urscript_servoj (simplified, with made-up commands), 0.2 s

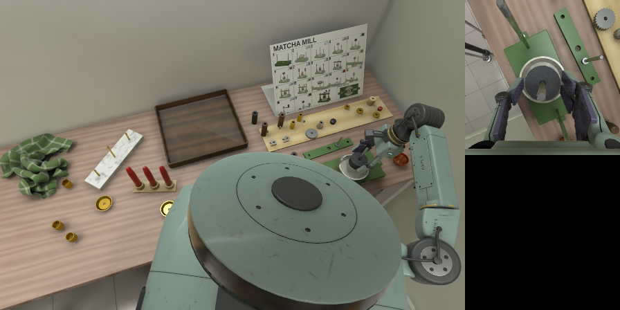R joints 101 100 -79 102 -59 98 -86, 545 -297 92, -1 31 -95, 100 2 -1, 62. Torso joints 614. Base. Camera 10 53 941, 50 8 -86, 14 -99 -1
servoj([1.7646, 1.7501, -1.3738, 1.7719, -1.0369, 1.7159, -1.5010])
rq_move(122)
set_torso([0.614])
set_base([0.000, 0.000, 0.0000])

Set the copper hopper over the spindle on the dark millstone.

servoj([1.7637, 1.7565, -1.3665, 1.7671, -1.0296, 1.7222, -1.5002])
rq_move(110)
set_base([0.000, 0.000, 0.0001])
